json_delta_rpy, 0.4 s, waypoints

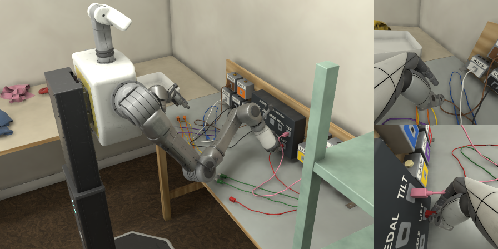R 717 -183 877, 67 25 -70, -15 -88 -45, 0, tips 17 40 134, 17 63 136, 7 49 68, -11 47 60. L 499 301 922, 68 -19 -71, -26 -97 0, 13, tips 15 -30 134, 16 -71 136, 7 -47 80, -11 -43 71. Base. Camera -281 -1371 1916, 36 78 -52, 89 -44 -4

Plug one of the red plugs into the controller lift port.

{"right": {"position": {"x": -2.8, "y": -1.7, "z": -1.3}, "rotation": {"roll": 0.1, "pitch": 0.0, "yaw": 0.0}, "thumb": {"thumb_x": 5.3, "thumb_y": 39.5, "thumb_z": -20.6}, "index": {"index_x": 9.0, "index_y": -41.8, "index_z": -24.0}, "middle": {"middle_x": -0.1, "middle_y": -0.5, "middle_z": -0.4}, "ring": {"ring_x": 0.0, "ring_y": 0.0, "ring_z": 0.1}}, "left": {"position": {"x": 1.3, "y": 0.1, "z": -0.7}, "rotation": {"roll": 0.1, "pitch": 0.1, "yaw": 0.0}, "thumb": {"thumb_x": -0.1, "thumb_y": 0.4, "thumb_z": 0.0}, "index": {"index_x": -0.2, "index_y": 0.2, "index_z": 0.0}, "middle": {"middle_x": -0.1, "middle_y": -0.3, "middle_z": -0.3}, "ring": {"ring_x": 0.0, "ring_y": -0.3, "ring_z": 0.0}}, "base": {"forward": 0.2, "left": 0.0, "turn_left": 0.0}}
